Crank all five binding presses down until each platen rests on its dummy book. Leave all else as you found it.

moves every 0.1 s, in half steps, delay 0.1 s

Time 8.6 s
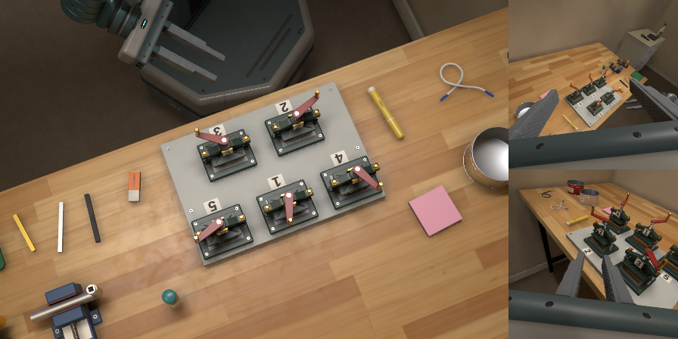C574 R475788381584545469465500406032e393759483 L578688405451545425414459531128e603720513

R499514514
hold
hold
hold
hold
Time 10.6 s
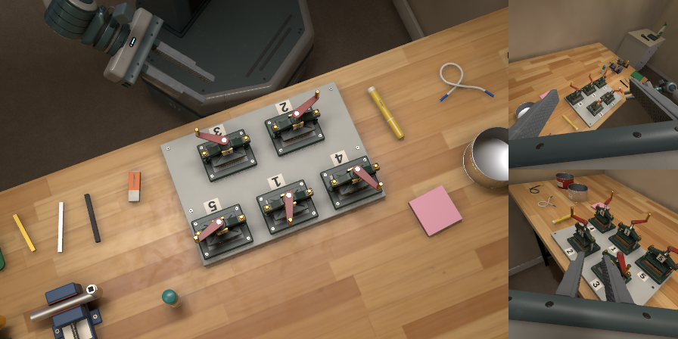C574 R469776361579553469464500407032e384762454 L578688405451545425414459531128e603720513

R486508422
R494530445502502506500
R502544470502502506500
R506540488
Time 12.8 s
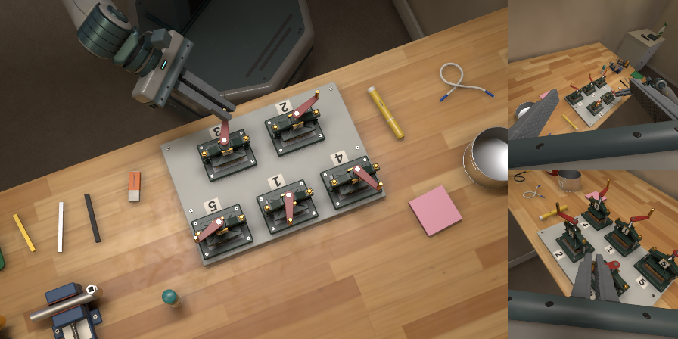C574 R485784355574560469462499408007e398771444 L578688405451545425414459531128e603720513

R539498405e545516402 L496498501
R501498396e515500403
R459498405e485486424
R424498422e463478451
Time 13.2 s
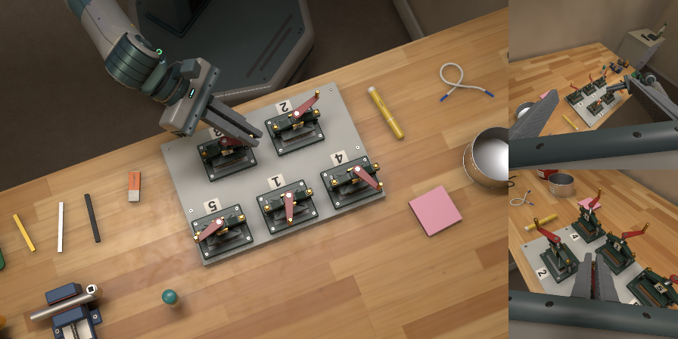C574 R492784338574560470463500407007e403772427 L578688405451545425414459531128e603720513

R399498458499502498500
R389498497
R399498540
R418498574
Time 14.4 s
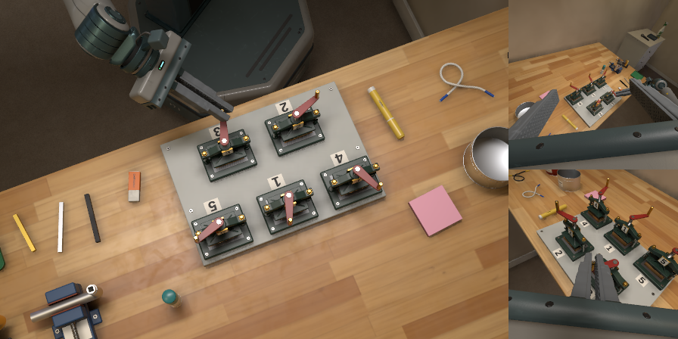C574 R484785355574560469461500408007e401772446 L578688405451545425414459531128e603720513

R546500407
R508498396
R470498406
R443498423
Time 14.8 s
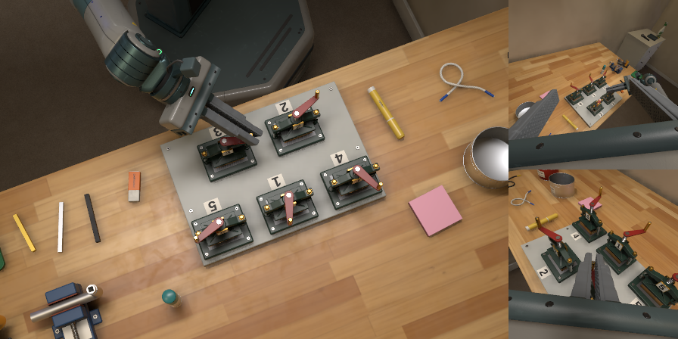C574 R492785339574560470462500407007e405773429 L578688405451545425414459531128e603720513

R434498453
R437498476e471486493
R460498491
hold
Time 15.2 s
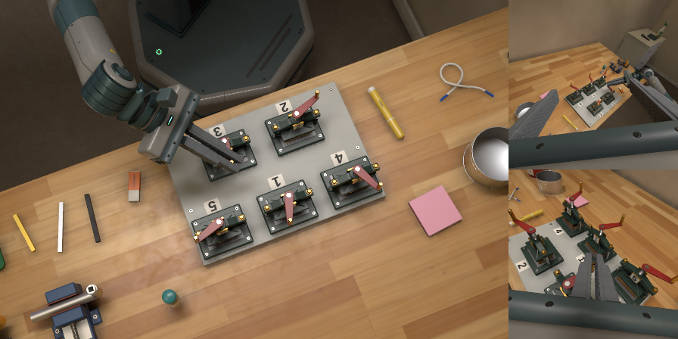C574 R482785331575559469462500407007e400770426 L578688405451545425414459531128e603720513

hold
hold
hold
R477498503
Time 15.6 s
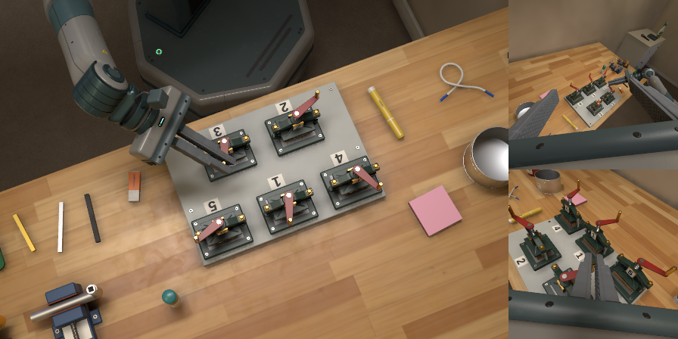C574 R481785331575559469462500408007e399770426 L578688405451545425414459531128e603720513

R456498510
R435498527
R431498548
R444498571
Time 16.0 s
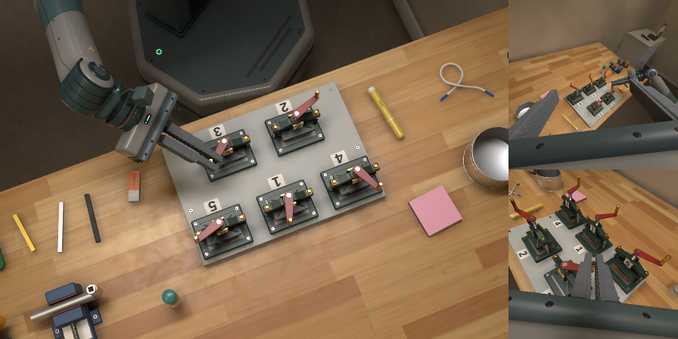C574 R472785334575559469462500408007e393768432 L578688405451545425414459531128e603720513

R467498583e483494583
R490498577
R507498563
R509498539
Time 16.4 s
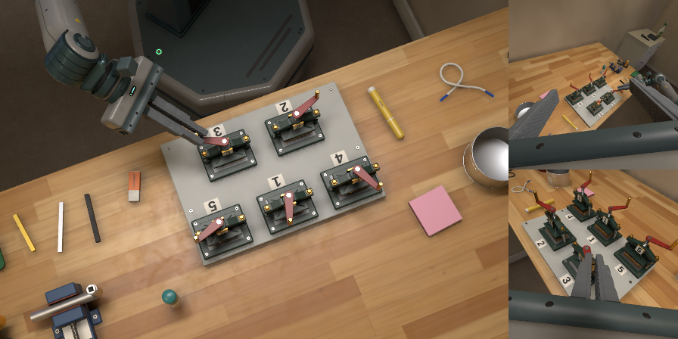C574 R468785347574559469461500408007e391767445 L578688405451545425414459531128e603720513

R506498521
hold
hold
hold
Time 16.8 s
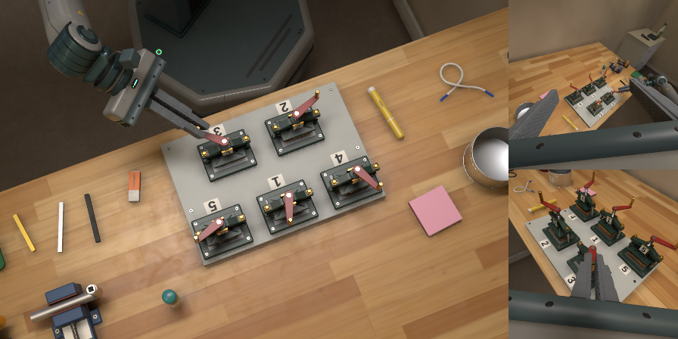C574 R469785348574559468461499408007e391767447 L578688404451545425414459531128e603720513

R503498513500498500511 L501498507
hold
R499494506500498500514
R500470500500496500500 L498498501
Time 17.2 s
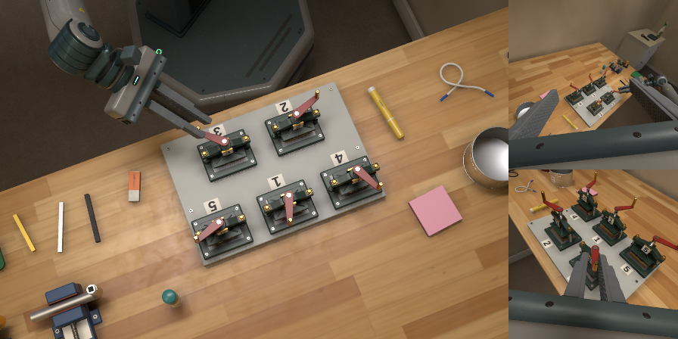C574 R469785349574559469461500408032e391767448 L578688405451545425414459531128e603720513

R501448494500494500500
R527436504500494500500 L498498501
R559446519502492499500
R597464535499492498500
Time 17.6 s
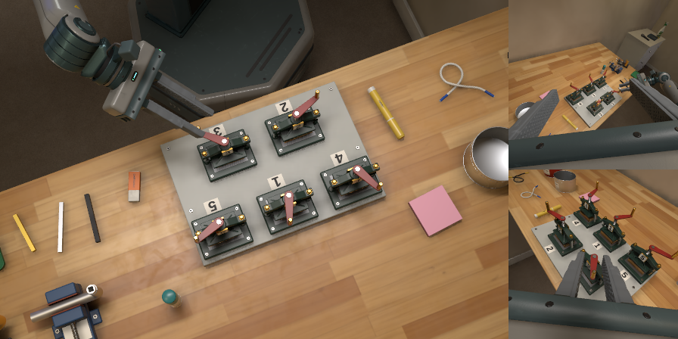C574 R473776350575559471465500406032e390767441 L578688405451545425414459531128e603720513

R618482541499490498500e568534473
R632492545499490498500
R635496546500490500500
R633496547500490500500
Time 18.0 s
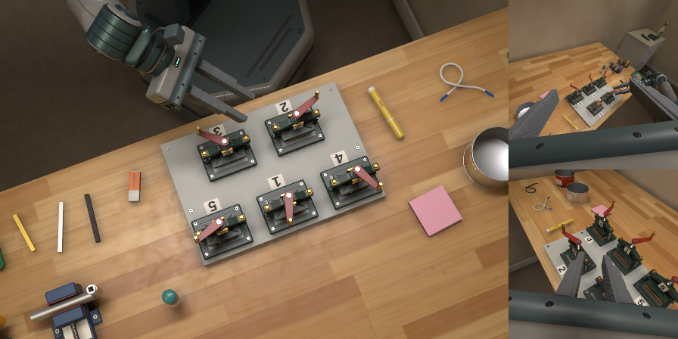C574 R495775356577559475470500405032e402773437 L578688405451545425414459531128e603720513

R629498545500490500500
R618504541500490500500e594528489
R603514535500492500500
R579530524502492499500
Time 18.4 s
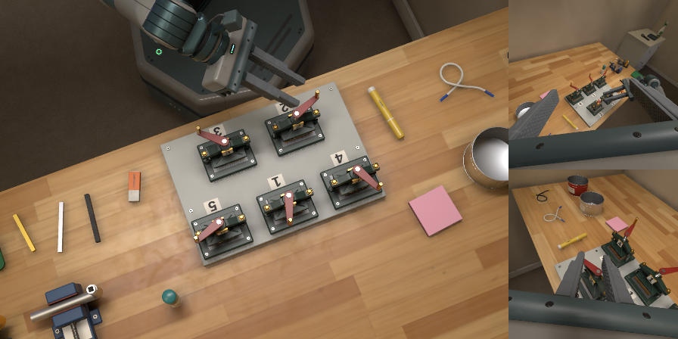C574 R516776363578559480475499403032e418778435 L578688405451545425414459531128e603720513

R553542514
R528542506499496498500
R513536503499496498500
R505522503
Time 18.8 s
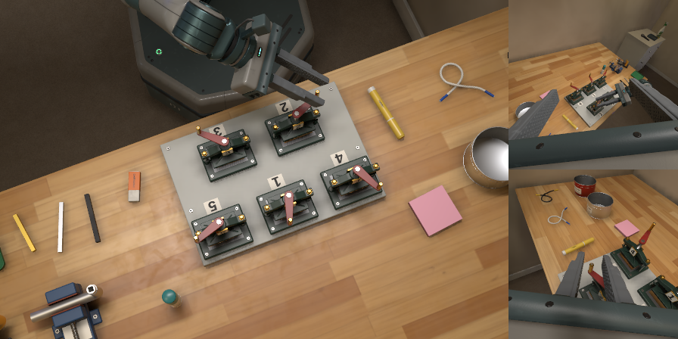C574 R523783365579559482478500402032e422779437 L578688405451545425414459531128e603720513

hold
L498498501
R498498501500500500468
hold
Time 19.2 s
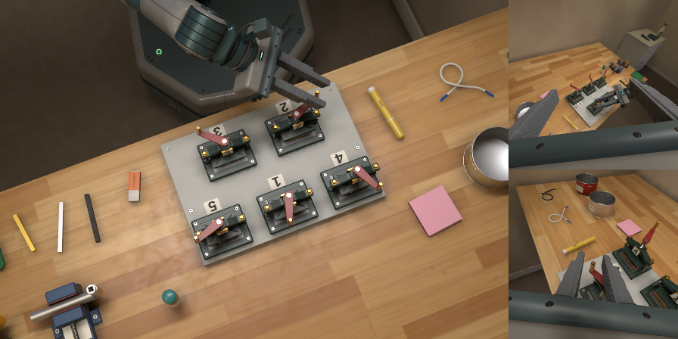C574 R524784365579559483479500402020e422779437 L578688405451545425414459531128e603720513

hold
hold
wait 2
R511498481
R520498461
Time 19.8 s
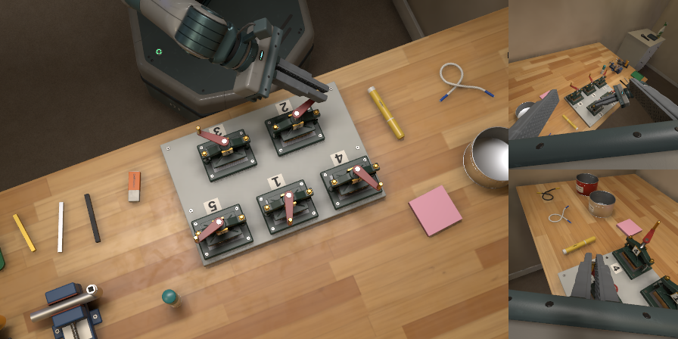C574 R524784365579559483479500402007e422779437 L578688405451545425414459531128e603720513

R517498432
R502498413e521496427
R469498407e496490428
R436498418
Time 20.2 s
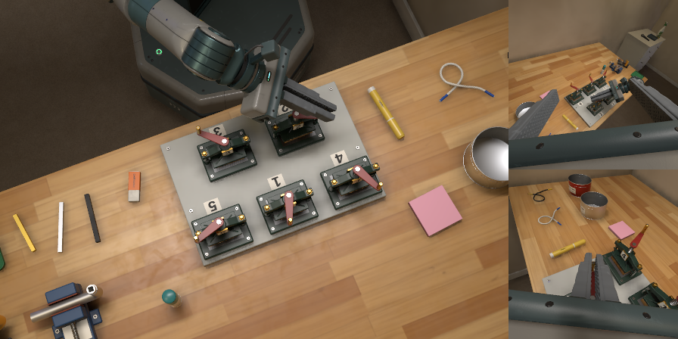C574 R526784351579558483479500402007e425778425 L579688405451545425414459531128e603720513

R408498446
R391498480
R394498524e423486539
R408498559
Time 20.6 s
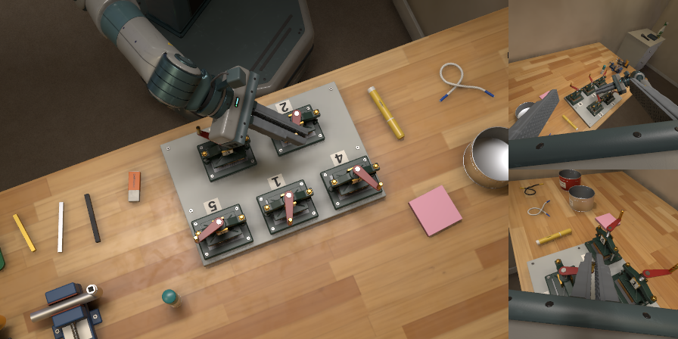C574 R509784345580558483479500402007e412775424 L578688405451545425414459531128e603720513

R441498586
R474498601
R515498604
R551498595e539514571
